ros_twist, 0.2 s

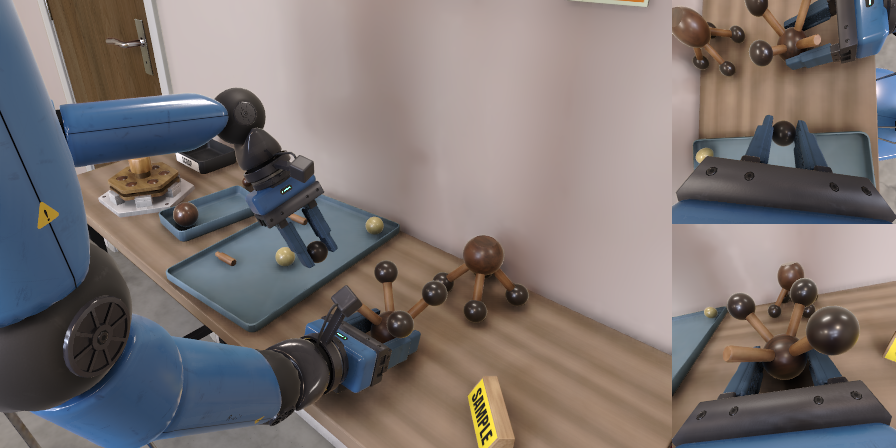R 460 -36 829, 92 25 -29, 26 -97 0, 58. L 433 111 889, 29 -37 -88, -95 -3 -30, 31. Base. Camera 116 -488 1327, 44 75 -50, 85 -52 -4

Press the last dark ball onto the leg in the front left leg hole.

right_twist: {linear: {x: 0.000, y: 0.000, z: 0.000}, angular: {x: 0.00, y: 0.00, z: 0.00}}
right_gripper: {position: 0.048}
left_twist: {linear: {x: -0.055, y: -0.128, z: 0.026}, angular: {x: 0.43, y: -0.40, z: -1.64}}
left_gripper: {position: 0.000}
cmd_vel: {linear: {x: 0.000, y: 0.000}, angular: {z: 0.00}}
